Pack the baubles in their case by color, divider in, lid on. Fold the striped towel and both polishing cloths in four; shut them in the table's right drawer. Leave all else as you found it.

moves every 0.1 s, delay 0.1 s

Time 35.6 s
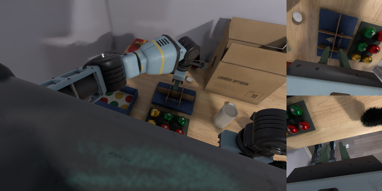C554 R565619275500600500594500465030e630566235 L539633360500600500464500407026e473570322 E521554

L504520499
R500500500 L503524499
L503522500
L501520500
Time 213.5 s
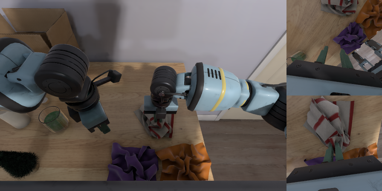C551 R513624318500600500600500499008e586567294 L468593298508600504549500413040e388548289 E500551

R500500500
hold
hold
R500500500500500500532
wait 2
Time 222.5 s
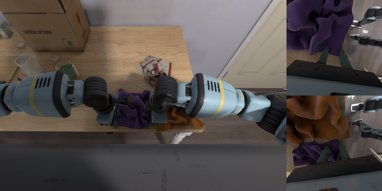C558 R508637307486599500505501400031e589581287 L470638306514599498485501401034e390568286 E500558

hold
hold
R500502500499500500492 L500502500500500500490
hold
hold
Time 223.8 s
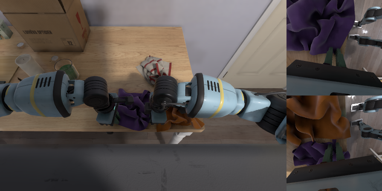C558 R507637307486599500505501400012e589581287 L470638305514599498486500401011e390568286 E500558

hold
R500502500499500500494 L500502500500500500494
R500502500499500500494 L500502500500500500494
hold
hold
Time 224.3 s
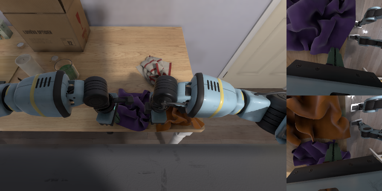C558 R507637307486599499505500400003e589581287 L470638306514599498486500401002e390568286 E500558

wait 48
R500488501 L498488502
R499473502 L496473504
R498465505500500500495 L495465506e493480504
R498464504 L494465506e493479504
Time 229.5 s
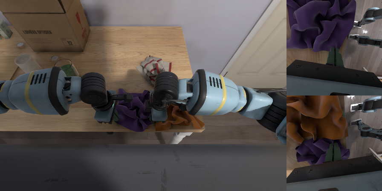C558 R507629307486599499505500400002e589577289 L469630306514599498486500401002e388563287 E500558

R499463506500501499500 L493463508500498501500
R501463507500501498500 L493463509500496501500
R501462509500501498500 L491462510500495501500
R501461509500502498500 L491462510499495502500
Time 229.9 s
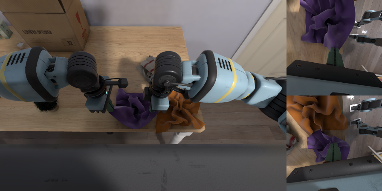C558 R507613310487599500504500400001e588569294 L466614310513599499489501401002e385555288 E500558

R501462509 L492462510499496502500
R502464509500501499500 L493464509500496502500
R502465508500501499500e498473509 L494465508e498479502
R502466506499501499500e500465509 L495466506500498501500
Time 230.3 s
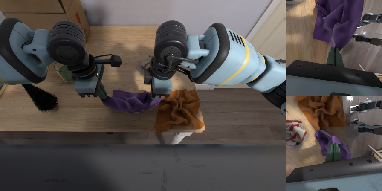C558 R508596314489599500502501400001e586559298 L462598314510599500496500400002e385546289 E500558

R502467505499501499500e501469507 L496466506
R502469505500501499500e500471506 L496469505500499501500
R502469505e500469505 L497470504500499501500
R503468505e501471503 L497469504
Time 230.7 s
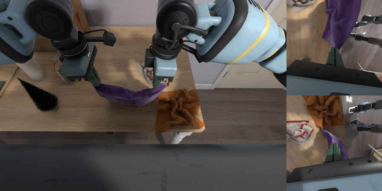C558 R509582316491600500501500400001e586545301 L461583316509600500498500400002e385539290 E500558

R503470504500501499500e501469501 L498470503500499500500
R502474503e501472500 L499473502500498501500
R501483502 L499483502
L500495501
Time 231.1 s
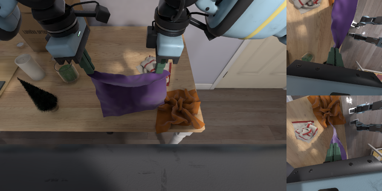C558 R510570318492600500500500400001e587535301 L460571318509600501500501400002e386533290 E500558

hold
hold
hold
hold
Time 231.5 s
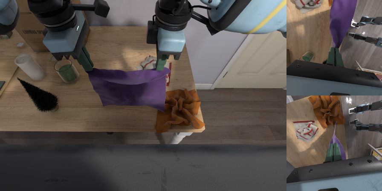C558 R510569318492600500500500400001e587535301 L460570318509600500500500400002e386533290 E500558

hold
hold
hold
hold
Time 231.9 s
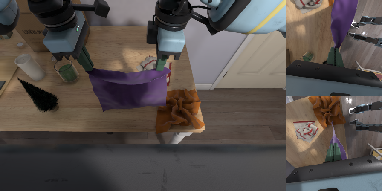C558 R510569318492600500500500400001e587535301 L460571318509600500500500400002e386533290 E500558

hold
hold
hold
hold
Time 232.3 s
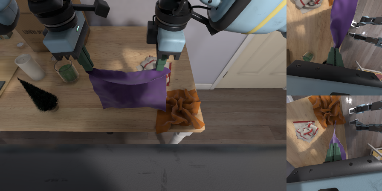C558 R510569318492600500500500400001e587535301 L460571318509600500500500400002e386533290 E500558

hold
hold
hold
hold
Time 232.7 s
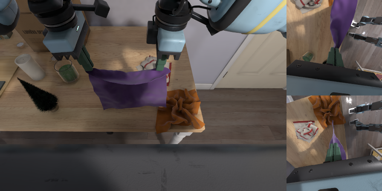C558 R510569318492600500500500400001e587535301 L460571318509600500500500400002e386533290 E500558

hold
hold
hold
hold
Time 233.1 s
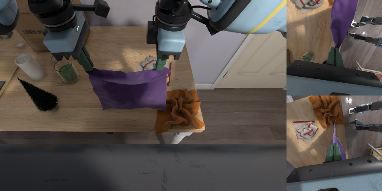C558 R510569318492600500500500400001e587535301 L460571318509600500500500400002e386533290 E500558

hold
hold
hold
hold
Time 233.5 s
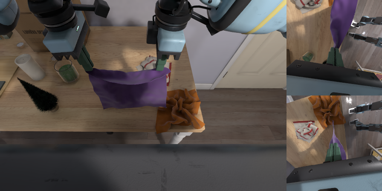C558 R510569318492600500500500400001e587535301 L460571318509600500500500400002e386533290 E500558

hold
hold
hold
hold
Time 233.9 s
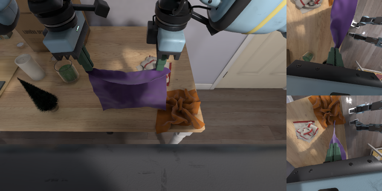C558 R510569318492600500500500400001e587535301 L460571318509600500500500400002e386533290 E500558

hold
hold
hold
hold
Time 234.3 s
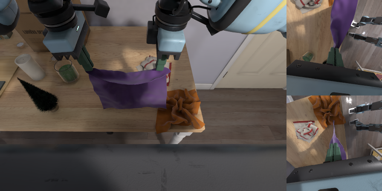C558 R510569318492600500500500400001e587535301 L460571318509600500500500400002e386533290 E500558

hold
hold
hold
hold
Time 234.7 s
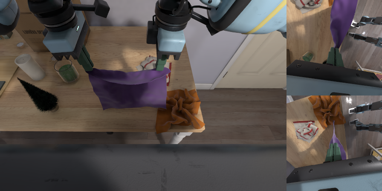C558 R510569318492600500500500400001e587535301 L460571318509600500500500400002e386533290 E500558

hold
hold
R501497506500495500500 L500496495500494500500
R501495512500489499500 L500491491500489500500
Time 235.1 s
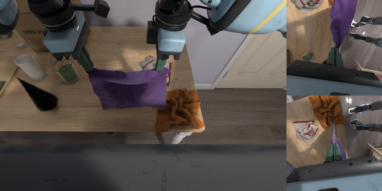C558 R510569319492600500503500400001e586535301 L460570317509600501503500400002e386533290 E500558

R501494515500486498500e495489501 L500489489500487500500
R501496515500486498500e496484500 L501491489499486500500
R501496514500486499500e494488501 L501493490499486500500
R501497513500486499500 L502494490500486500500
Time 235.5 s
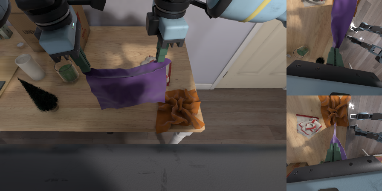C558 R510567325494600499524500403001e584530302 L460566313508600502524500403002e385530289 E500558

R500498513501487498500 L503496490500487499500
R500497513501487498500 L504497490500488499500
R499498512501487499500 L505498490500488500500
R499499513501488499500 L507498490500487500500
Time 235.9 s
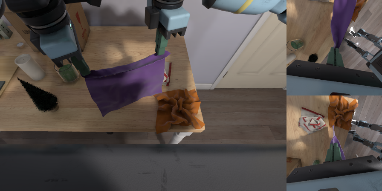C558 R510566331497600499543500410001e581529303 L462564308508600504542500409002e385529289 E500558

R499499513501488498500e494491500 L509498491499487500500
R499499512501487498500e493486500 L510498491499488500500
R499499511501487498500e493490500 L511499491500488500500
R499499511501488499500 L512500491500487500500
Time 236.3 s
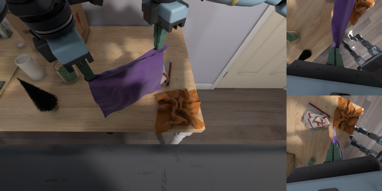C558 R510565336500600500559500419001e578525303 L466564304507600505559500419002e389527291 E500558

R498500511501487499500 L513500492500487500500
R498501511501486499500 L514500492500486500500
R498502511501486499500 L515501492500486500500
R497502511501486499500 L517502491500486499500e516492507
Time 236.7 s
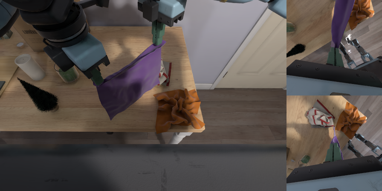C558 R509566341501600501574500433001e574525303 L472564301505600507574500433002e394524295 E500558

R497502510501486500500 L519502491500486499500e518490507
R497501510501486500500 L519502492500486500500e520491508
R497502509501485499500 L521502494499486500500e522494509
R497503507501485499500 L521503495499486500500
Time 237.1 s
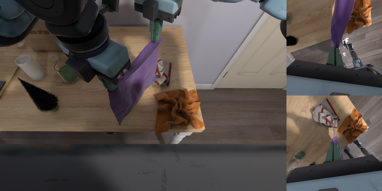C558 R508567345501600502587500451001e571525304 L481565297504600507587500451002e403521298 E500558

R497503506501486500500 L520502495500486500500
R497503506501486500500 L521503495500486500500
R497504505501486500500 L522504496500486499500
R497505504501486500500 L522506497500486499500
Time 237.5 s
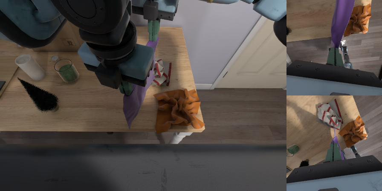C558 R506568348501600504596500471001e569526304 L490567295502600508595500470002e413519301 E500558

R497506504501486500500 L523506497500485500500
R496506504501485500500 L524506497500485500500
R497507503500485500500 L525507498500486500500
R497507502500487500500 L523507499500487500500
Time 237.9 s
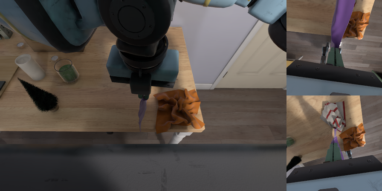C558 R505571349500600505600500493001e568528305 L501569294500600509600500492002e425518304 E500558

R498504501501492500500 L514504499500492500500
hold
R500500500
hold
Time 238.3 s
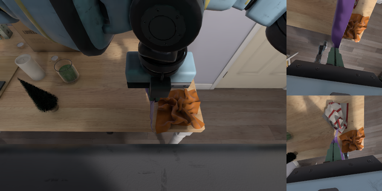C558 R504572349500600506600500500001e568528305 L504570294500600509600501500002e429518304 E500558

hold
R500500500
hold
L500500500
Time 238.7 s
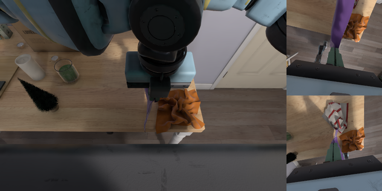C558 R504572349500600506600500500001e568528305 L504570294500600509600500499002e429518304 E500558

hold
hold
hold
hold
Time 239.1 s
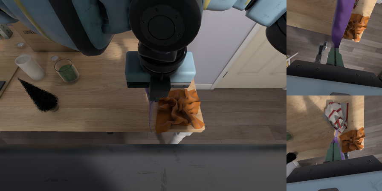C558 R504572349500600506600500500001e568528305 L504570294500600509600500499002e429518304 E500558

hold
hold
hold
hold
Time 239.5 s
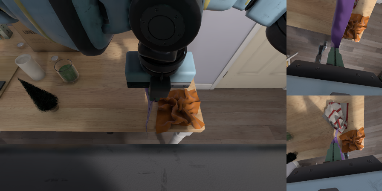C558 R504572349500600506600500500001e568528305 L504570294500600509600500499002e429518304 E500558

hold
hold
hold
hold
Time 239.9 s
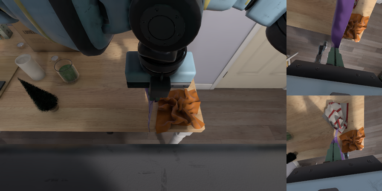C558 R504572349500600506600500500001e568528305 L504570294500600509600500499002e429518304 E500558

hold
hold
hold
hold
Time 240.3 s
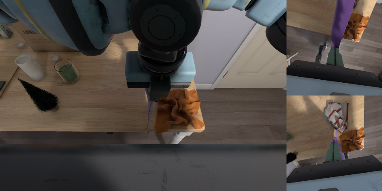C558 R504572349500600506600500500001e568528305 L504570294500600509600500499002e429518304 E500558

hold
R500501500 L500501500
R496505500 L496505500
R493509500 L492509500
R489511500500500501500 L490511500
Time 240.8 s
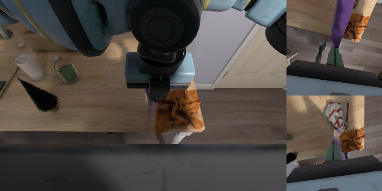C558 R503574349500600506600500500001e567529305 L503572294500600509600501499002e428520304 E500558

R488512500500500502500 L489511500
R487512500500500502500 L487512500
R485512500500499503500 L485512500
R483512500500499504500 L483512500
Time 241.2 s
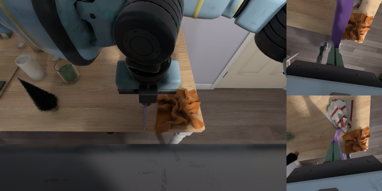C558 R498579349497600505600503499001e563533305 L498577294500600509600500499002e422523304 E500558

R482513500500500504500 L481513500
R481514500501500503500 L481514500e479506497
R480516500502499503500 L480516500e479506496
R480517500503500504500 L480517500
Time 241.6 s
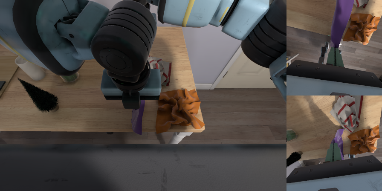C558 R490584349492599506600508500001e558537305 L490583294500600509600500499002e413526302 E500558

R480517500503500504500 L481517500
R482517500502500503500 L482516500
R483516500501500503500 L483515500
R484515500501499503500 L483515500
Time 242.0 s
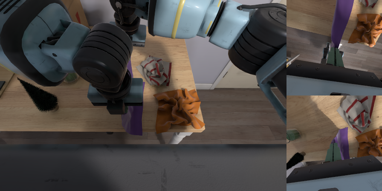C558 R482592349487599509599513500001e554541305 L481590294500600509600500499002e405530300 E500558

R485515500501499502500 L484515500
R484514500501500502500 L485515500
R484515500501500503500 L484515501
R483517499501499503500 L482517501
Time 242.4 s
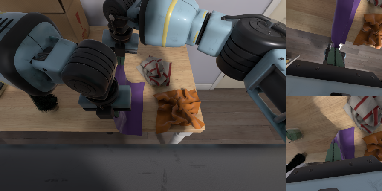C558 R474598349483598510599517501001e549545304 L474597294500600508600500499002e398535297 E500558

R482518500502499502500 L481519500
R480520500502500502500 L480520500
R480519500501500502500 L481519500
R488512500 L488511500
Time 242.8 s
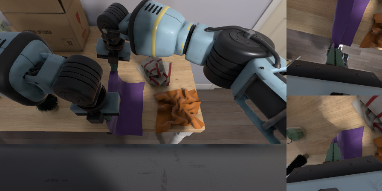C558 R466607349480597512598520502001e541549302 L466605294500600508600500499002e390540293 E500558

R496504500501500501500 Le496498498
L501500500
hold
hold
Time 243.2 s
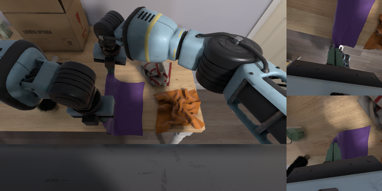C558 R464609349479597512598521502001e541550302 L464607294500600508600500499002e389539292 E500558

hold
hold
R500499501
hold
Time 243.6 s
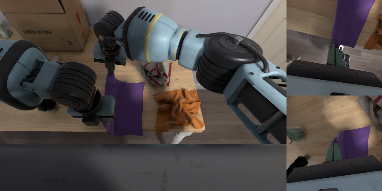C558 R464609350479597512598521502001e541550302 L464607294500600508600500499002e389539292 E500558

R499500500
hold
hold
hold
R507504500499500501500 L508505499500500502500
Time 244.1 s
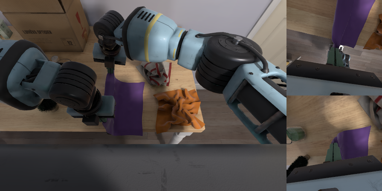C558 R464609350479597512598521502001e540550302 L464607294500600508600500499002e389539292 E500558

R514508499498500502500 L516510499500499504500
R518510500497500502500 L520512500500499506500
R516510500497499502500 L518511500501500506500
R514510499499499502500 L516511499500500505500
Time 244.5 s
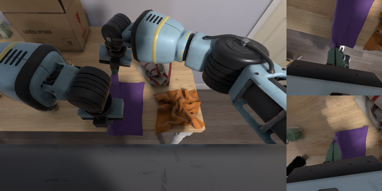C558 R470612349477597509597523501001e547553303 L471611294493599509600507500002e401542299 E500558

R513511499500500502500 L514512499500499505500
R514512500500500502500 L514512500500499504500
R513512501 L513512500500500504500
R512511501500500501500 L512513500500500504500
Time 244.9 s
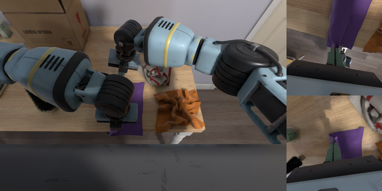C558 R476617349474596509597526502001e555556303 L477616294486599509599514501002e412546302 E500558

R511511499500500502500 L512513500500500504500e524505505
R512512500500500502500 L512512500500500505500
R511512500 L512512500500499505500
R510512500499499502500 L511513499500499504500
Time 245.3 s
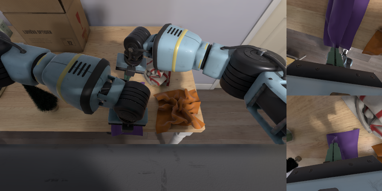C558 R481622349472596509596528502001e560559302 L482622294479597508598521501002e423549304 E500558

R510512500 L510513499500500504500
R509511500500500502500 L510513500501500504500
R508511500 L509513500500500504500
R509513500500500502500 L509513500500500504500
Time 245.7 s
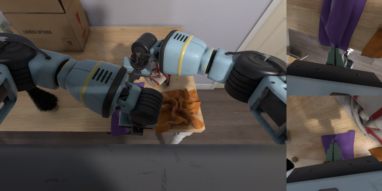C558 R485627349469595508595531502001e564563301 L487628294472596509596528502002e431553304 E500558

R508513500500500502500 L508514500500499504500
R508514500500500502500 L508516500500499503500
R507513499500500502500 L507514500500500503500
R504508500 L504509500
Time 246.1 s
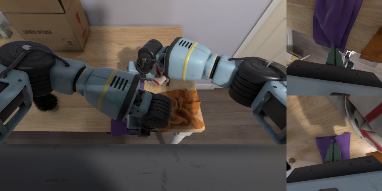C558 R489633349467594508594533502001e568566300 L490634294467594508594533503002e438557303 E500558

hold
hold
hold
hold
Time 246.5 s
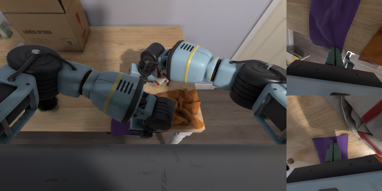C558 R489634349466594508594534502001e568567300 L491635294466594508594534502002e439558303 E500558

hold
hold
R501500500
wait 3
R503501500 L504500500
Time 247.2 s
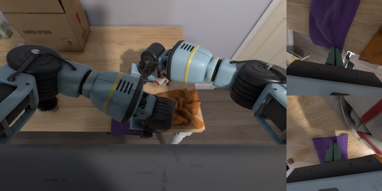C558 R489634349466594508594534502001e568567300 L491635294466594508594534502002e439558303 E500558

R506501500500500500514 L508501500500500500509
R507501500500500501510 L508500499
R506500500500500501513 L506499500500500500511
R506498500 L505498500
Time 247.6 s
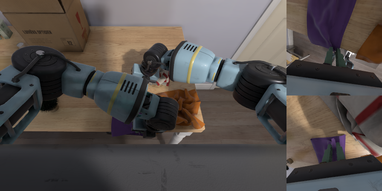C558 R492634349466593508594534502012e571567299 L494635294466594508594534502022e441558303 E500558

R506497500500500499512 L505497500
R507495500 L507495500500500499500e506495501
R508494500500500498500 L509493500500500498504
R509491500500500498500 L509491500500500498500
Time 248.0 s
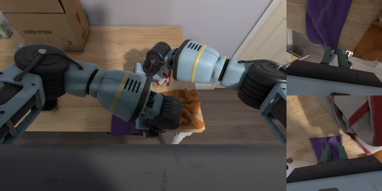C558 R495632349467594508594533502024e573565299 L497633294467594508594533502026e444557303 E500558

R508488500500500497503 L507489499500500497500
R507486500500500497500 L505487498500501495500
R506485498500500496500 L502485498500501494500
R506482497500500495500 L500483496500500493500
